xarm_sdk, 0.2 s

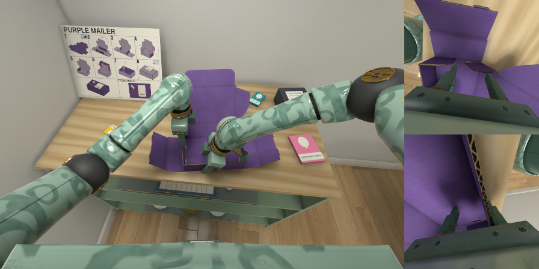R 407 -10 817, 4 35 -94, -100 4 -2, 60. L 488 66 883, 3 -1 -100, 100 -2 3, 65. Base. Head 0 55. Camera 125 0 1398, 57 0 -82, 0 -100 0
right.set_servo_cartesian([407.3, -10.4, 816.5, -178.5, 20.5, -91.6])
right.set_gripper_position(467)
left.set_servo_cartesian([488.4, 66.3, 883.3, 178.4, 0.2, 88.6])
left.set_gripper_position(505)
base.move(0.0, 0.0, 0.0)
head.move(0.1, 55.1)

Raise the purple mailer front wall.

right.set_servo_cartesian([407.3, -9.7, 812.4, -179.3, 20.3, -91.9])
right.set_gripper_position(466)
left.set_servo_cartesian([468.2, 66.9, 872.8, 180.2, 0.3, 88.7])
left.set_gripper_position(498)
